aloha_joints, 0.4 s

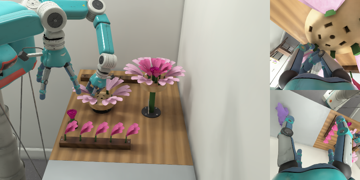R joints 105 44 -77 74 -71 100 143, 512 -153 447, 0 0 -100, 0 100 0, 126, tips 0 -73 123, 72 0 123, 0 72 123, -72 0 123. L joints 61 71 -94 105 101 -63 -117, 311 339 77, -36 -15 -92, 84 39 -38, 0, tips 0 -23 79, 9 0 123, 0 6 96, -9 0 122. Torso joints 549. Base. Camera 1065 -817 946, -35 78 -52, 90 43 4
[1.068, 1.234, -1.645, 1.833, 1.755, -1.107, -2.034, 0.00, 0.000, -0.023, 0.079, 0.009, 0.000, 0.123, 0.000, 0.006, 0.096, -0.009, 0.000, 0.122, 1.839, 0.772, -1.337, 1.287, -1.236, 1.737, 2.499, 1.00, 0.000, -0.073, 0.123, 0.072, 0.000, 0.123, 0.000, 0.072, 0.123, -0.072, 0.000, 0.123, 0.549, 0.000, 0.000, 0.000]

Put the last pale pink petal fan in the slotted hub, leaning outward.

[1.065, 1.232, -1.646, 1.831, 1.752, -1.104, -2.035, 0.00, 0.000, -0.024, 0.085, 0.020, 0.000, 0.123, 0.000, 0.013, 0.084, -0.020, 0.000, 0.122, 1.840, 0.772, -1.337, 1.286, -1.236, 1.737, 2.499, 1.00, 0.000, -0.073, 0.123, 0.072, 0.000, 0.123, 0.000, 0.072, 0.123, -0.072, 0.000, 0.123, 0.549, 0.000, 0.000, 0.000]
